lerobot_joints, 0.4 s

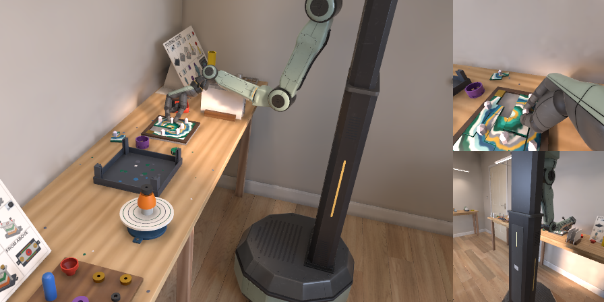R joints 9 9 91 37 -68 -2, 639 80 839, -1 58 -82, 100 2 0, 2, tips 20 40 148, 21 70 150, 8 53 77, -13 50 68. Torso joints 670. Base. Camera -49 1693 1678, 22 -84 -49, -95 -30 8
{"j1.pos": 9.1, "j2.pos": 9.4, "j3.pos": 91.5, "j4.pos": 37.1, "j5.pos": -67.9, "j6.pos": -1.9, "grip.pos": 2, "thumb_x.pos": 19.6, "thumb_y.pos": 40.4, "thumb_z.pos": 148.5, "index_x.pos": 21.4, "index_y.pos": 69.7, "index_z.pos": 150.2, "middle_x.pos": 8.3, "middle_y.pos": 53.4, "middle_z.pos": 76.8, "ring_x.pos": -13.4, "ring_y.pos": 50.5, "ring_z.pos": 68.4, "t1.pos": 670.0, "forward.pos": 0.0, "left.pos": 0.0, "turn_left.pos": 0.0}

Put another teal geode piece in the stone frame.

{"j1.pos": 9.1, "j2.pos": 9.3, "j3.pos": 91.0, "j4.pos": 37.1, "j5.pos": -67.5, "j6.pos": -2.2, "grip.pos": 3, "thumb_x.pos": 19.5, "thumb_y.pos": 39.1, "thumb_z.pos": 148.5, "index_x.pos": 21.4, "index_y.pos": 70.8, "index_z.pos": 150.3, "middle_x.pos": 8.3, "middle_y.pos": 52.8, "middle_z.pos": 77.5, "ring_x.pos": -13.3, "ring_y.pos": 50.5, "ring_z.pos": 68.3, "t1.pos": 670.1, "forward.pos": 0.0, "left.pos": 0.0, "turn_left.pos": 0.0}
